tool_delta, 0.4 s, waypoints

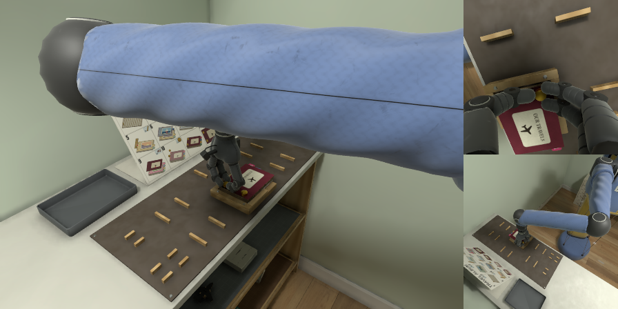R -19 590 758, 0 100 0, -59 0 80, 9, tips 0 -21 159, 15 10 161, -15 12 160. Base. Camera 633, 0 53 85, 100 0 0

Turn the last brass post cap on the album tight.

R501500500500500572491t500506498i500497497m500494498 B500500500
